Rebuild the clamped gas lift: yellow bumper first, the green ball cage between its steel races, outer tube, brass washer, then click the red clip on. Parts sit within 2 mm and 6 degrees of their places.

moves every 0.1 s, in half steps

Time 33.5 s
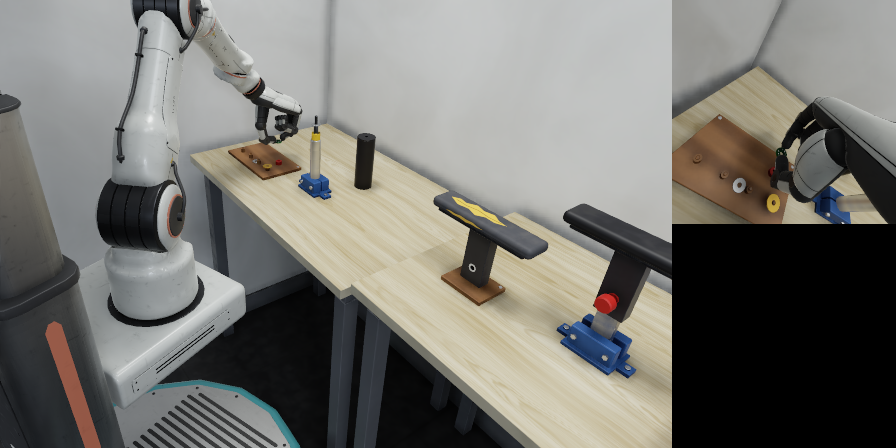C533 R467656597504600503578495562005t525548655i526584657m509564590r486561580l469559573e430546479

R544420441t501507497i501493497
R545420439498498501500t500508496i501492496
R543422439t501509496i502491496
R545424439498498501500t501510496i502490495
R545424439
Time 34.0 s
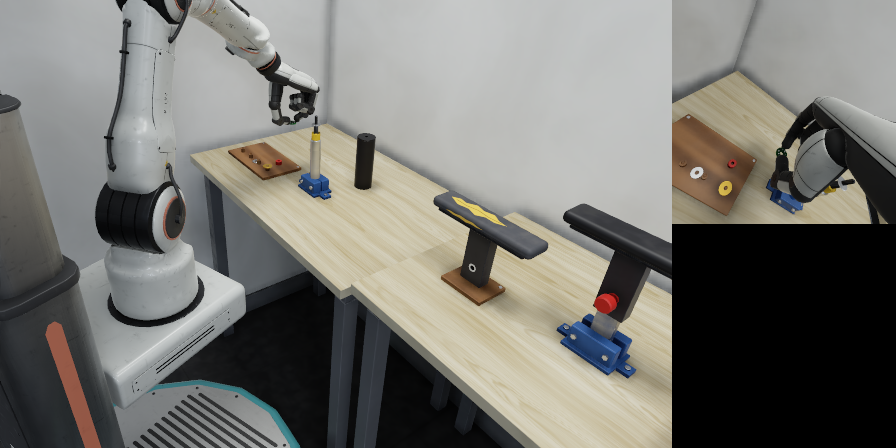C533 R479635581503600503577495564005t525548655i525584657m509564590r486561580l469559572e432536460

R546426436498498501500
R547428434
R547434434497498499500
R548440435499498498500
R541460446500498500500
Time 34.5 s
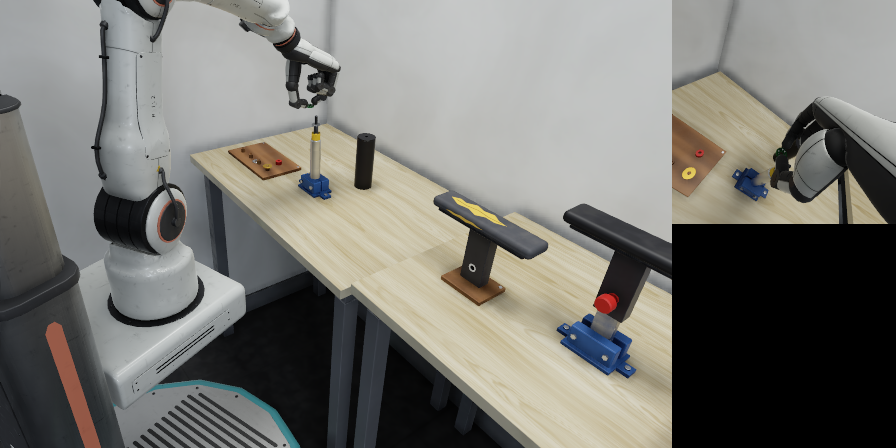C533 R491617564503600504576495565005t525548655i525584657m509564590r486561580l469559572e430532443

R526484464
R513500481
R504506492
R503506497t500507497i501493496m500501499
Rt501505498i501495497
